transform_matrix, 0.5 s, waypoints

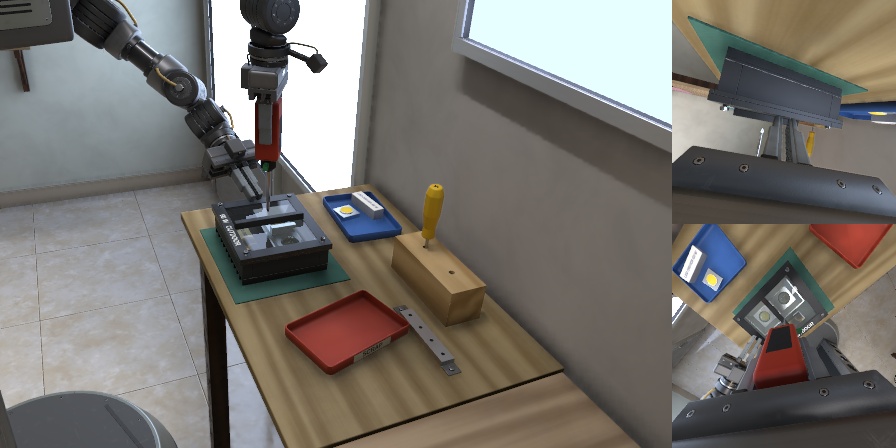R 414 -246 251, -1 0 -100, -77 -64 1, 42. L 456 -149 75, -9 -89 -45, 99 -10 0, 7. Base. Camera -219 -1026 658, 63 59 -50, 71 -70 6
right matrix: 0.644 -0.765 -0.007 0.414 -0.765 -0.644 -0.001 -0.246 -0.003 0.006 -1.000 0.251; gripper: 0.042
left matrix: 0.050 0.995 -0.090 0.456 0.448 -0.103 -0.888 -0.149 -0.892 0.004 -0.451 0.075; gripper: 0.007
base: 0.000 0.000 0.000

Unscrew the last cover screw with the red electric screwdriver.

right matrix: 0.644 -0.765 -0.001 0.511 -0.765 -0.644 0.000 -0.190 -0.001 0.001 -1.000 0.253; gripper: 0.032
left matrix: 0.047 0.995 -0.087 0.455 0.464 -0.099 -0.880 -0.147 -0.885 0.001 -0.466 0.068; gripper: 0.008
